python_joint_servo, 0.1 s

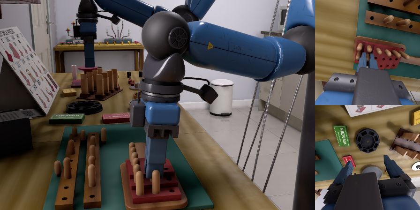R joints 5 27 87 0 -114 -5, 582 -261 165, 0 0 -100, 0 -100 0, 94. L joints 18 7 97 2 -99 -19, 477 341 60, 9 0 -100, -1 -100 0, 11. Torso joints 716. Base. Camera 569 869 316, -18 -95 -26, -98 18 0
right.servo_j([0.090, 0.475, 1.512, 0.000, -1.987, -0.090])
right.gripper.move(0.094)
left.servo_j([0.321, 0.120, 1.686, 0.029, -1.723, -0.329])
left.gripper.move(0.011)
torso.move(0.716)
base.move(0.000, 0.000, 0.000)

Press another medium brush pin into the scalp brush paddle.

right.servo_j([0.092, 0.472, 1.520, 0.001, -1.991, -0.091])
left.servo_j([0.322, 0.121, 1.700, 0.029, -1.739, -0.330])
left.gripper.move(0.000)
